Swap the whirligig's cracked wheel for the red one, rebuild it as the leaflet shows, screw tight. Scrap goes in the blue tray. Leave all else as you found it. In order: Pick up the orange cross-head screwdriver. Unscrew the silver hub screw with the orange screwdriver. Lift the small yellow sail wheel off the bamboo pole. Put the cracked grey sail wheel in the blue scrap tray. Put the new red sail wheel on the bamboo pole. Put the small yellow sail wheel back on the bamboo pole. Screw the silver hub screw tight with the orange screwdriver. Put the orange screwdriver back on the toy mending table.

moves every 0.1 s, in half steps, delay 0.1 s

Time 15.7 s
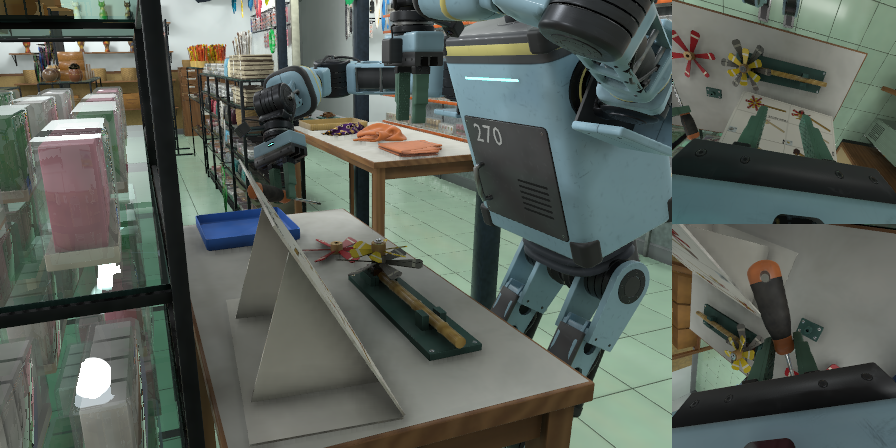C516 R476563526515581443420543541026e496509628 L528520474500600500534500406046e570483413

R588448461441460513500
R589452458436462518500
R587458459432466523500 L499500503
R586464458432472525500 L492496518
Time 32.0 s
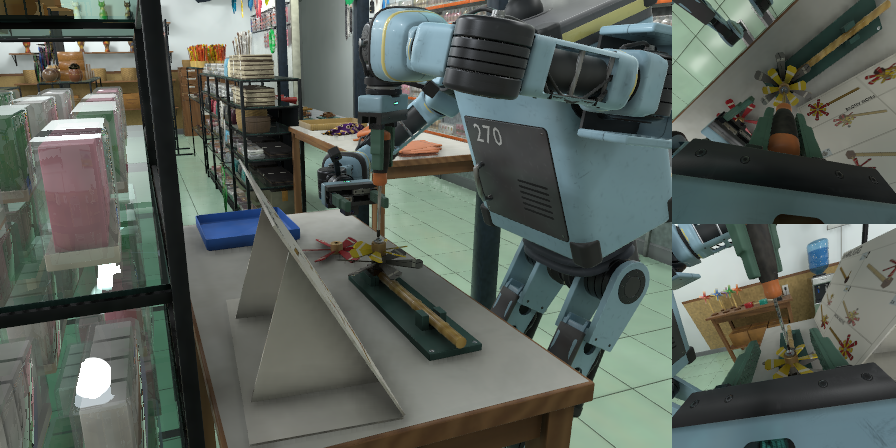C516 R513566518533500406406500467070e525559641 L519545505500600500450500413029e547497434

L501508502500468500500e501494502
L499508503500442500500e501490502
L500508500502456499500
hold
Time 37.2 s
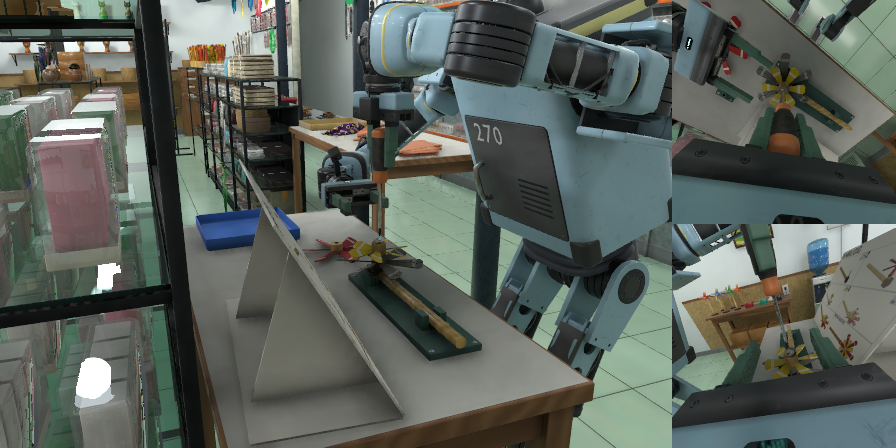C516 R513566518533500406406500467070e525559641 L519543506500600500548500413029e547493436

L500500496499610498500e500516496
L500502496500610500500
L500506496499604498500
L499514498499564498500
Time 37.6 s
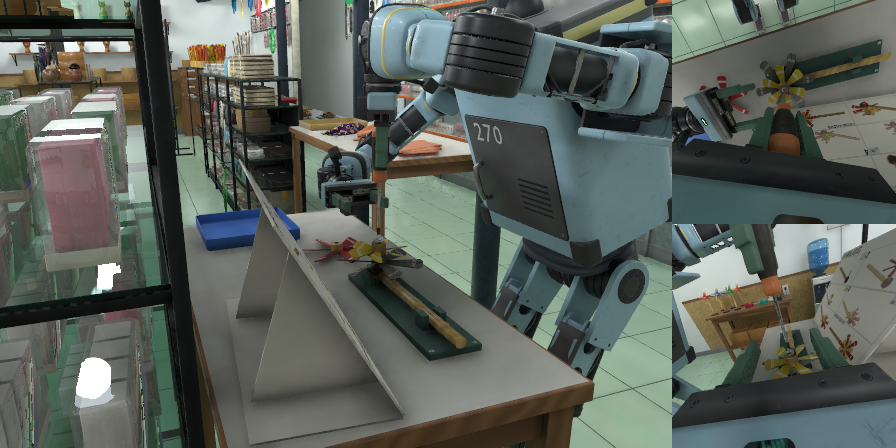C516 R513566518533500406406500467070e525559641 L519544505500600500467500406029e547498435

L498516501500516500500
L501512502501470502500e500496500
L501506502501442502500e502490499
L501506502500456500500
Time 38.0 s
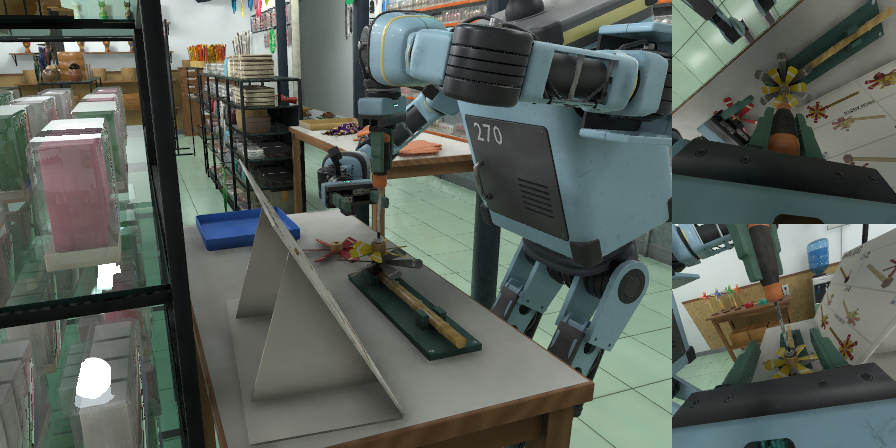C516 R514566518533500406406500467070e525559641 L519546505500600500465500406029e546497435

L500506500
hold
hold
L500506500503454501500
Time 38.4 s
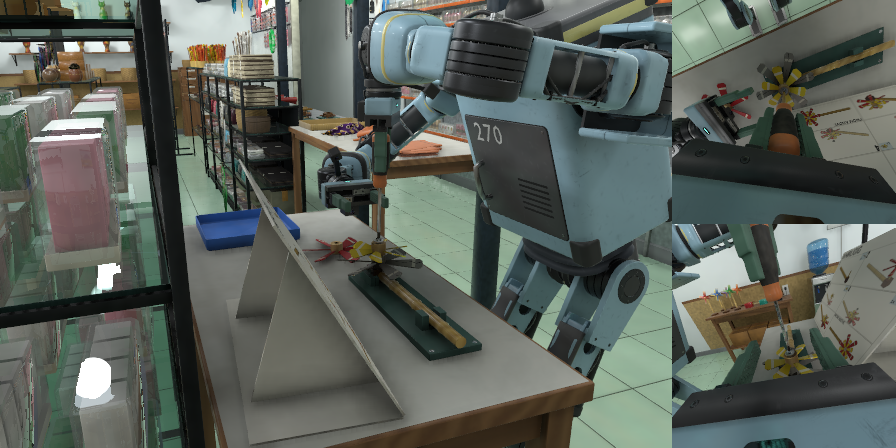C516 R513566518533500406406500467070e525559641 L519546505500600500477500403029e546497435

L499506503503408501500e500492500
L500506504502392499500
L500506504500390500500
L499506503501390502500e502484503
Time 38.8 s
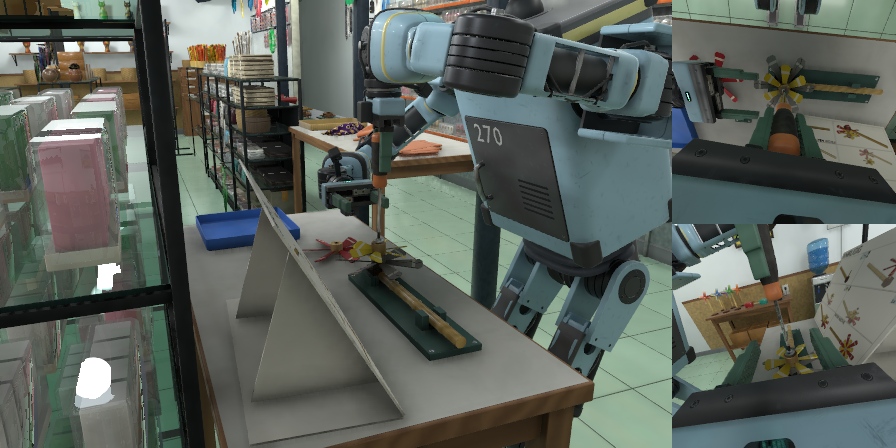C516 R513566518533500406406500467070e525559641 L519546506500600500540500409029e546495436

L499506503503390501500
L498506501503390501500e502484503
L497506502502392499500
L497506502502392499500
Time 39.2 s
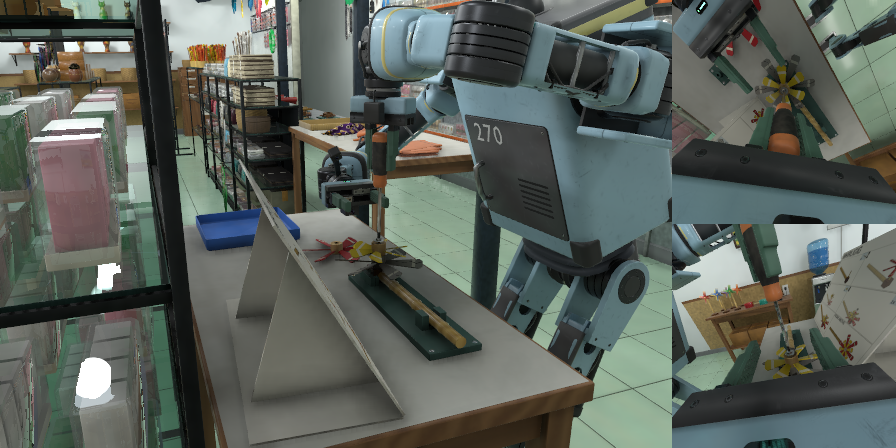C516 R513566518533500406406500467070e525559641 L518546506499600500595501468029e547491436

L498508501503390501500e502486503
L497508499503390501500e504482500
L497508499504390500500e504484500
L497508499504390500500
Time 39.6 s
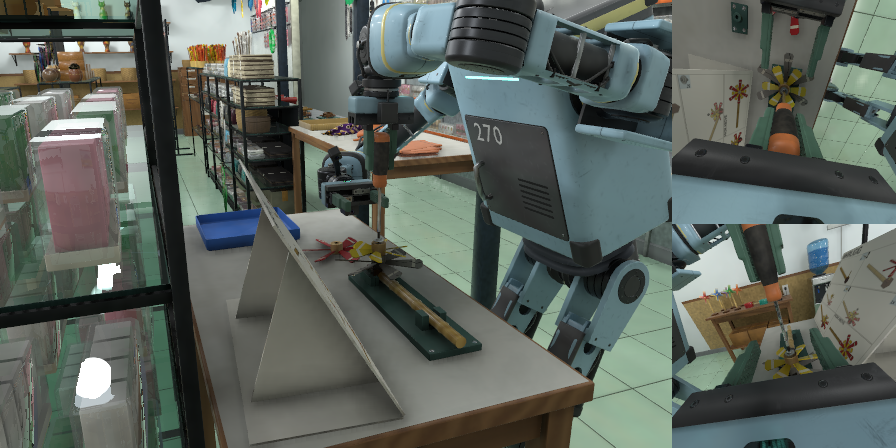C516 R514566518533500406406500467070e525559641 L518545506499600499588501547029e548487437

L499508498503392501500
L499508498503392501500e504486500
L498508497503390501500e506482499
L500508496503390501500e506484499
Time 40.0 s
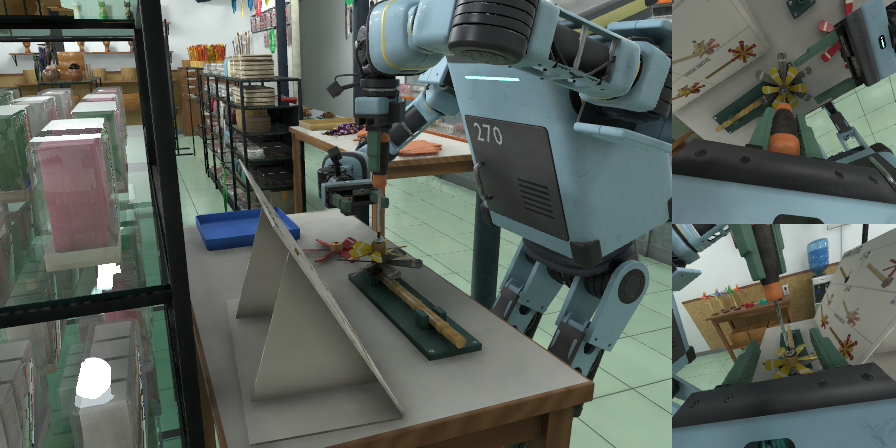C516 R514566518533500406406500467070e525559641 L517545506500600499525501597029e549483438

L501508497503390501500e505484501
L502508496503390501500e507482500
L502508496503390501500e507482500
L502508496501390502500e509478500
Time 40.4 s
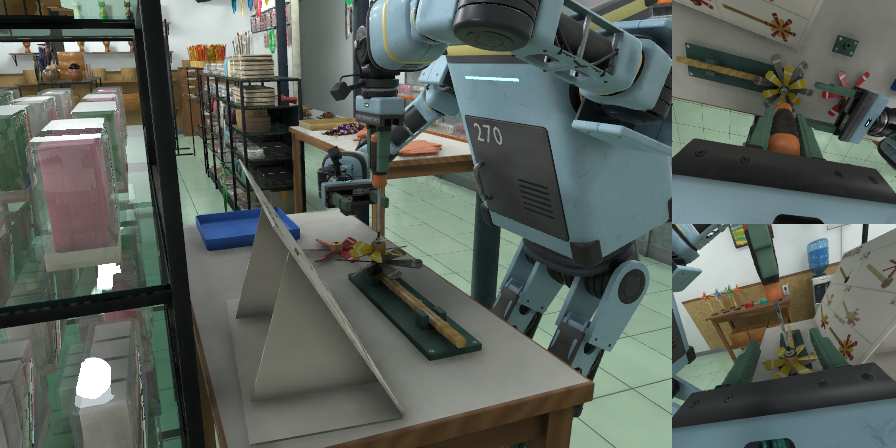C516 R513566518533500406406500467070e525559641 L517545505500600500446500584029e550478438

L502508496501400502500e506480503
L501498497501442502500e508482502
L499490498500488500500
L500488500500510500500
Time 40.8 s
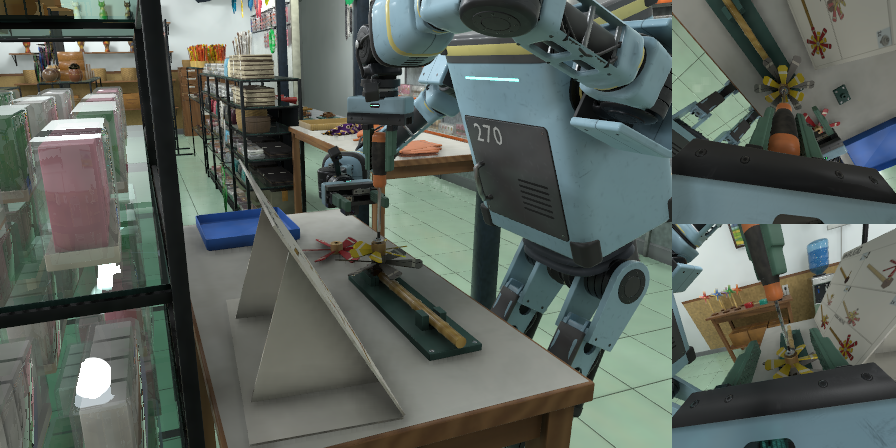C516 R513566518533500406406500467070e525559641 L518545504500600500410500543029e552475438

L501492502500524500500
L499496503499558498500
L497498502499594498500
L498500504499608498500e491526496
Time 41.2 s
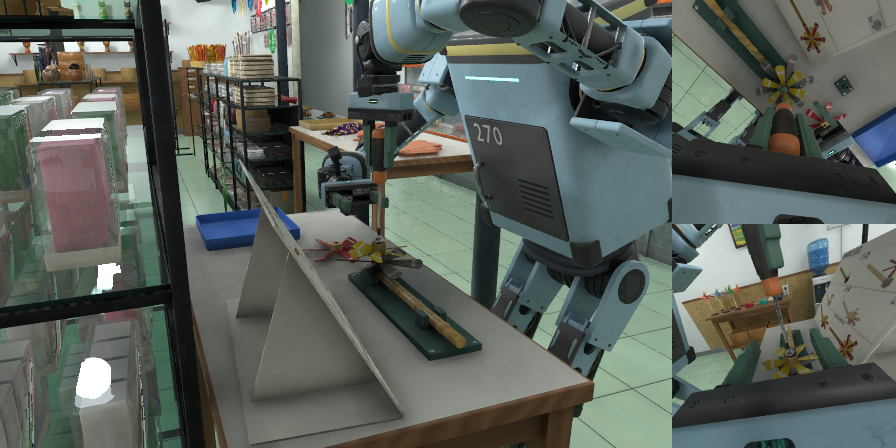C516 R513566518533500406406500467070e525559641 L517543505500600500429500571029e551478437

L498500504499610498500
L500500504499612498500e494520497
L500502504499612498500
L500500504497610499500
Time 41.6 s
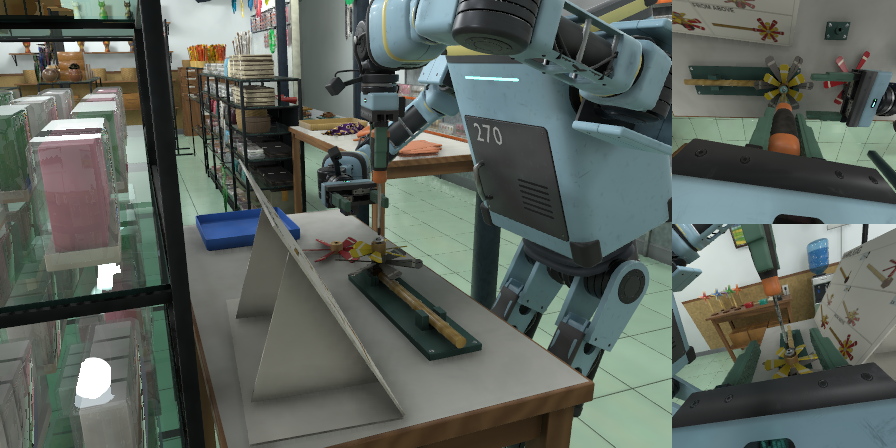C516 R513566518533500406406500467070e525559641 L517543505500600500507500600029e549483437

L503500505499610498500e494516501
L502500503499612498500
L504500502499612498500
L504500502499612498500
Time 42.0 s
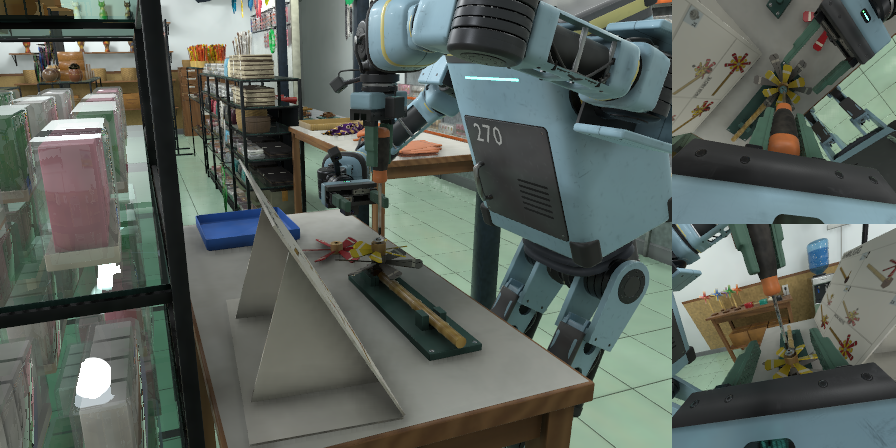C516 R513566518533500406406500467070e525559641 L518543506500600500580500560029e547488437

L503500501500612500500e497514499
L504500500499610498500
L504498500497610499500
L503500498497612499500
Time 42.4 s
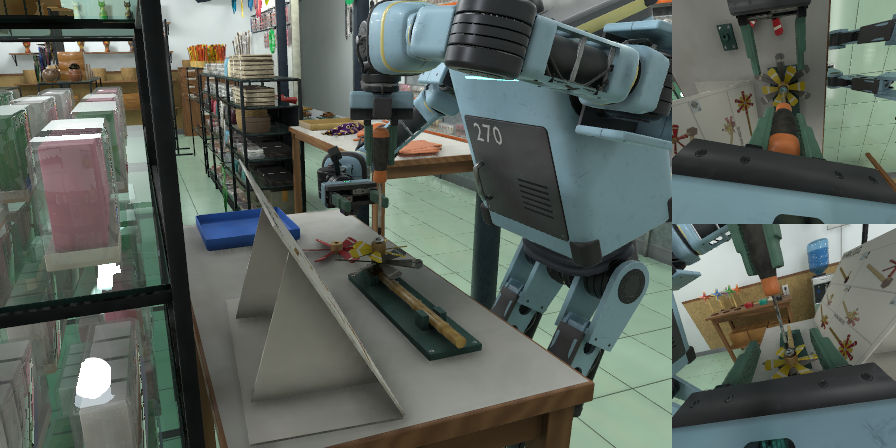C516 R513566518533500406406500467070e525559641 L518543506500600500598500480029e547492436

L503500498499612498500e498516497
L501500497499612498500
L501500497500612500500
L501498497500610500500e501510497
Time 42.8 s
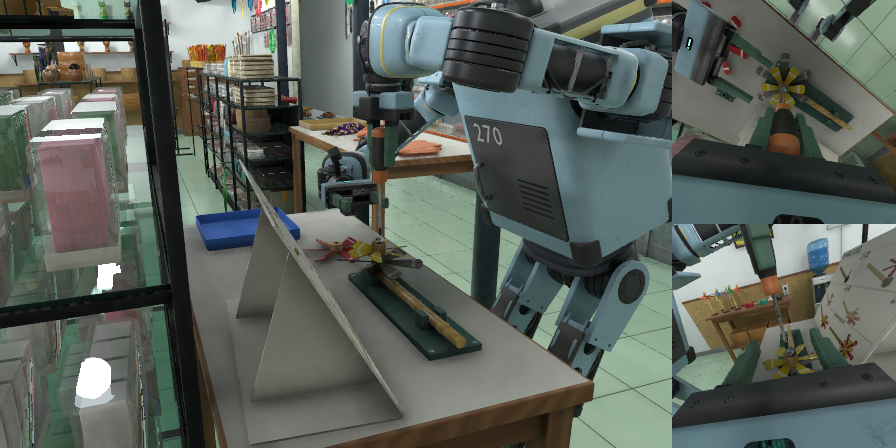C516 R513566518533500406406500467070e525559641 L519543506500600500548500412029e546496435

L501500497497610499500
L501502497497612499500
L498506497499604498500
L498512497500564500500
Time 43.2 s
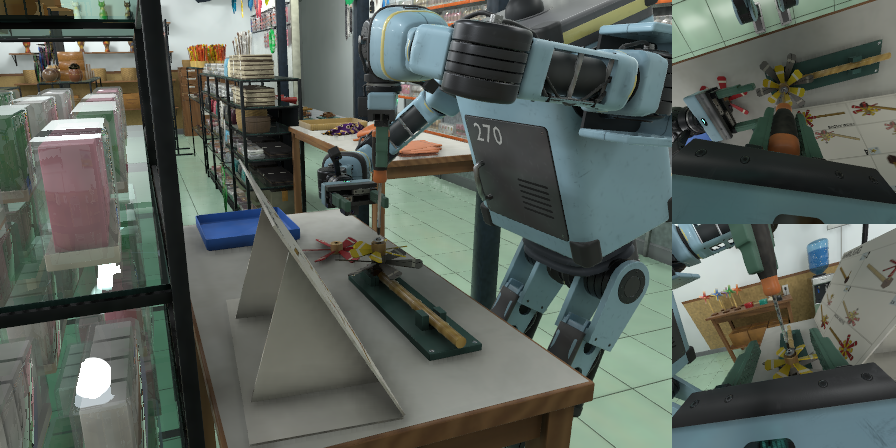C516 R513566518533500406406500467070e525559641 L519544505500600500467500406029e546499435

L500518500500516500500
L501512502500470500500e500496500
L501506502501442502500e502490499
L501506502500456500500
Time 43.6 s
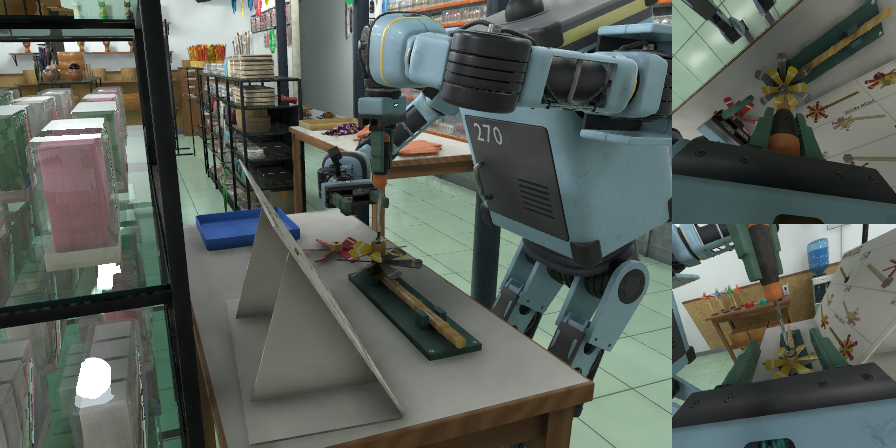C516 R514566518533500406406500467070e525559641 L519546505500600500465500406029e546499435

hold
L500506500502496499500
hold
L500506500500492500500
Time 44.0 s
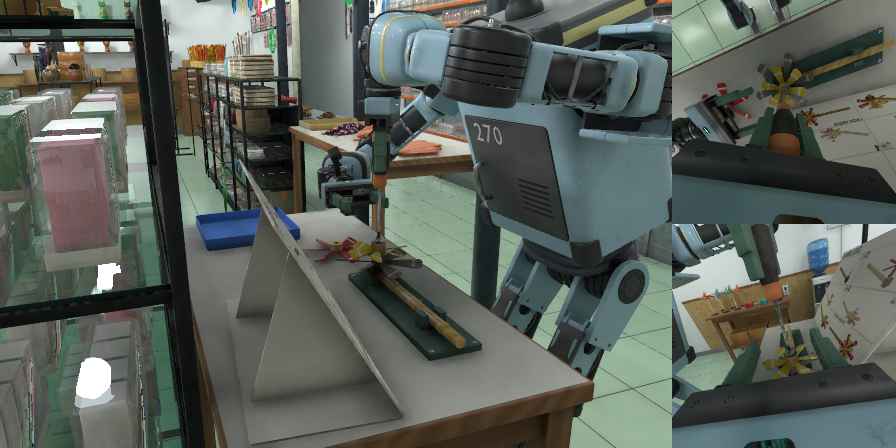C516 R513566518533500406406500467070e525559641 L519545505500600500477500403029e546499435

L501506502500454500500
L499506503503412501500
L499506503503394501500e501488502
L499506503503392501500
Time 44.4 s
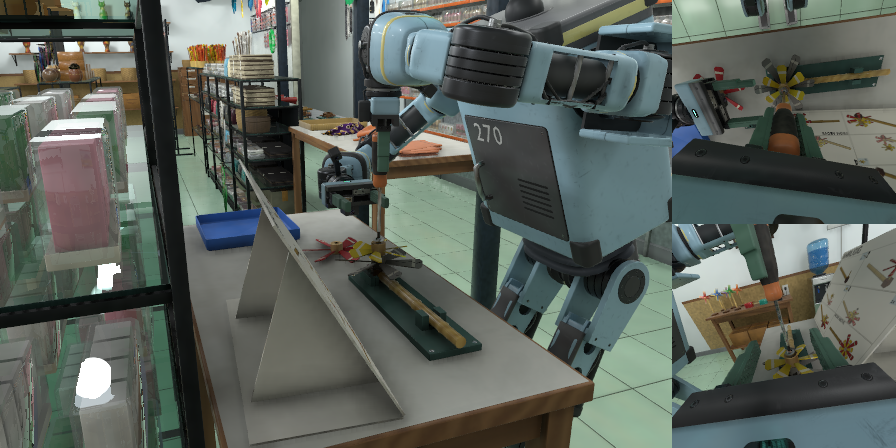C516 R513566518533500406406500467070e525559641 L519545505500600500521500402029e546497435

L499506503501390502500
L498506504502390499500e499490505
L498506504502390499500
L498506501503390501500e500488504
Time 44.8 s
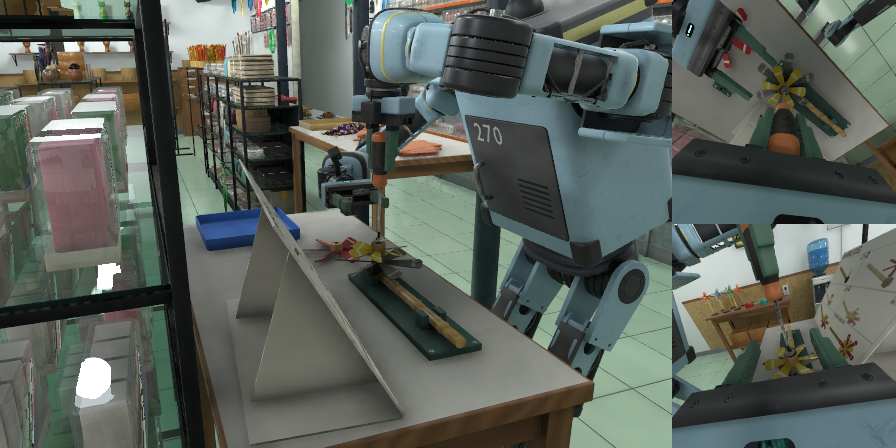C516 R513566518533500406406500467070e525559641 L518545506500600500586500449029e546495436

L498506501503390501500
L498508501503390501500e503484501
L497508499502392499500e502482503
L497508499503392498500e503488501
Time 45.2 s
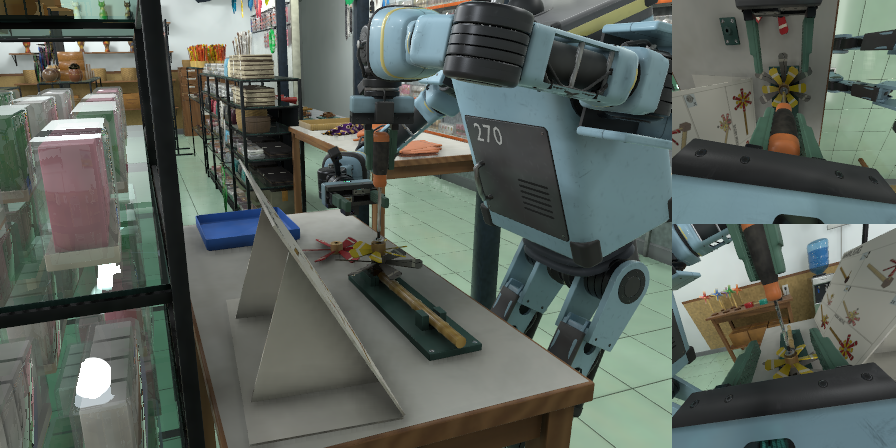C516 R513566518533500406406500467070e525559641 L518545506499600500596501528029e547491436

L497508499503390501500e503488501
L499508498503390501500e503488501
L499508498503390501500e505486497
L498508497503390501500e505488497
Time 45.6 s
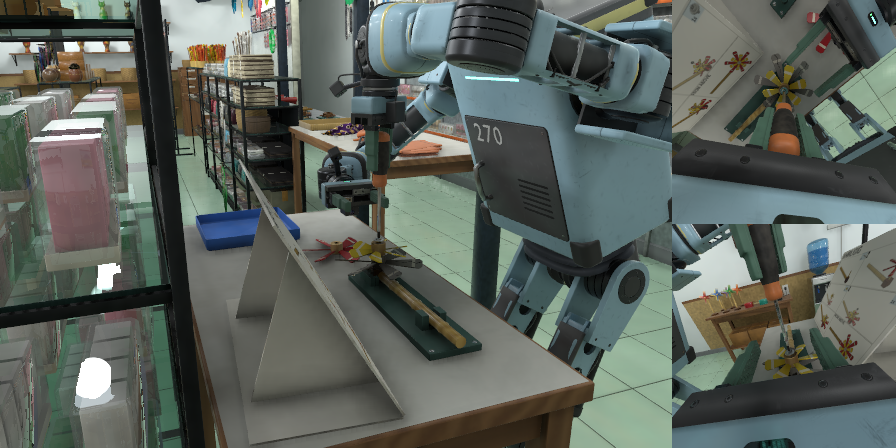C516 R514566518533500406406500467070e525559641 L517545506499600499544501590029e548487437

L500508496503390501500e504488500
L500508496503390501500e504488500
L501508497503390501500e506484499
L502508496503390501500e507480500
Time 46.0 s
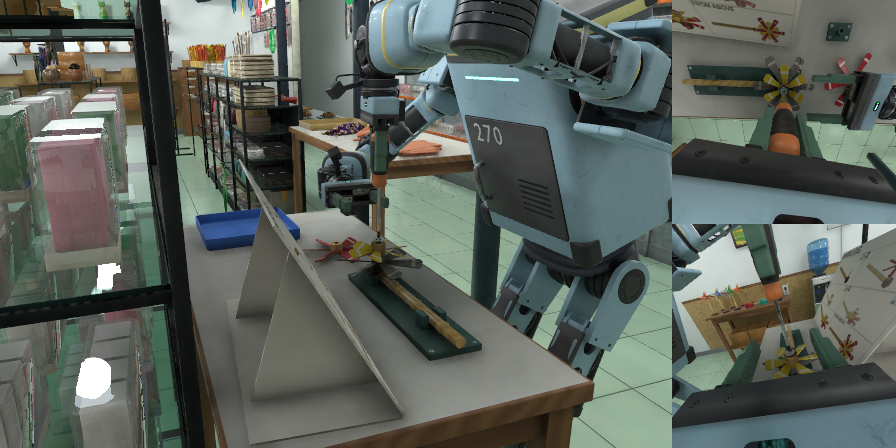C516 R513566518533500406406500467070e525559641 L517545505500600500464500593029e549483437

L502508496501392502500e507480500
L502508496501400502500e506480503
L502498499501442502500e506486499
L500490500500486500500
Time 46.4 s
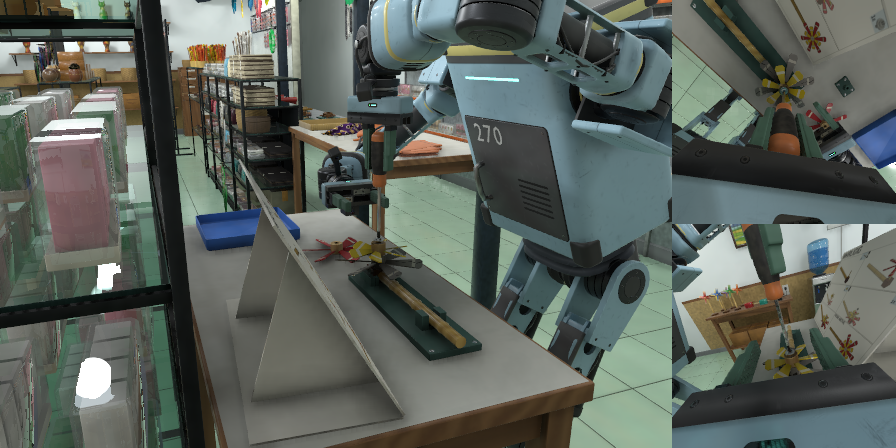C516 R514566518533500406406500467070e525559641 L518545505500600500411500545029e550479437

L500486500500510500500
L500490500500524500500
L498498501499558498500
L498500504499594498500
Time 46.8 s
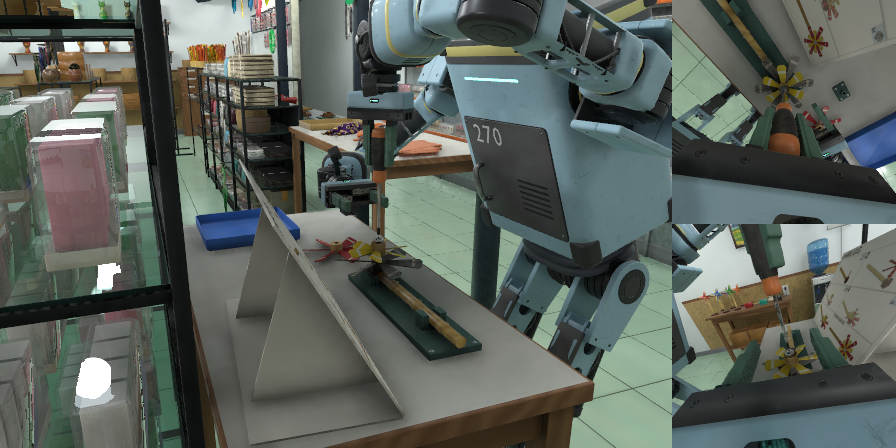C516 R513566518533500406406500467070e525559641 L518543504500600500418500557029e550480437

L498500504499608498500e493520500
L498500504497610499500
L500500504499612498500
L500502504499612498500e493522500
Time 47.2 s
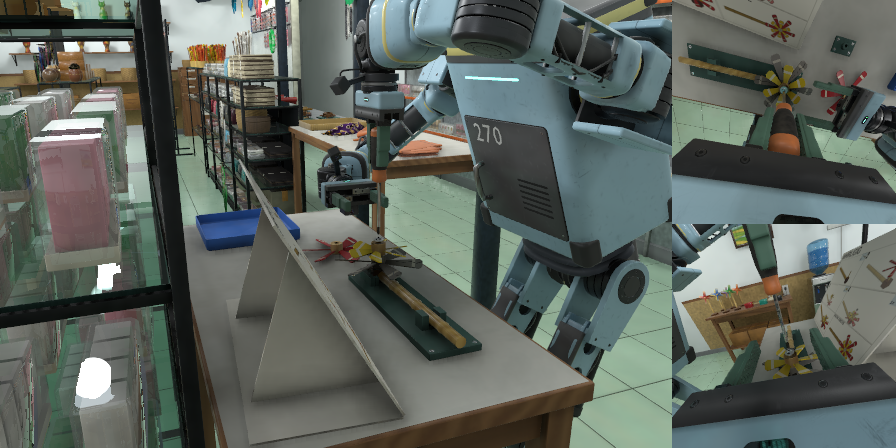C516 R513566518533500406406500467070e525559641 L517543505500600500485500599029e548485437

L500500504499610498500
L502498503499612498500
L502500503499612498500e496516500
L504500502497610499500
